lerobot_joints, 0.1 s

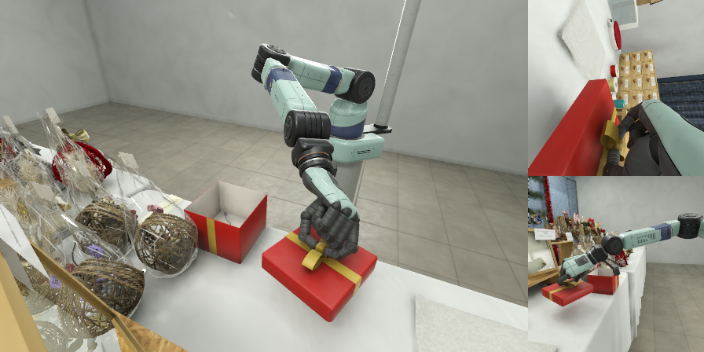R joints -9 78 75 73 -79 20 -43, 519 598 108, 56 37 -74, -41 90 14, 4, tips 18 32 107, 18 59 108, 7 44 65, -9 40 58, -21 40 52. Camera 718 846 426, -33 -80 -50, -93 36 3
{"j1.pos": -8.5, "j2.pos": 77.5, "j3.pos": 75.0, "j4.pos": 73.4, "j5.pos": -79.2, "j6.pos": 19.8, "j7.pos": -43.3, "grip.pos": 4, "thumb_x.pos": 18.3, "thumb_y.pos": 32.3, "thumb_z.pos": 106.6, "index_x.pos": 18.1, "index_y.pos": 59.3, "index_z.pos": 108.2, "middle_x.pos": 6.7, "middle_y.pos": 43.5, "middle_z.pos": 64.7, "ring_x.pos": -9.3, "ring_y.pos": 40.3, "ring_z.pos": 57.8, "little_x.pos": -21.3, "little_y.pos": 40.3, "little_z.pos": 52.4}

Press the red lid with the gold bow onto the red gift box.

{"j1.pos": -9.3, "j2.pos": 65.5, "j3.pos": 65.6, "j4.pos": 79.6, "j5.pos": -102.9, "j6.pos": 18.4, "j7.pos": -1.0, "grip.pos": 0, "thumb_x.pos": 18.5, "thumb_y.pos": 37.4, "thumb_z.pos": 104.0, "index_x.pos": 19.2, "index_y.pos": 53.4, "index_z.pos": 105.7, "middle_x.pos": 6.7, "middle_y.pos": 44.0, "middle_z.pos": 63.7, "ring_x.pos": -10.3, "ring_y.pos": 41.2, "ring_z.pos": 56.9, "little_x.pos": -21.2, "little_y.pos": 40.8, "little_z.pos": 51.8}
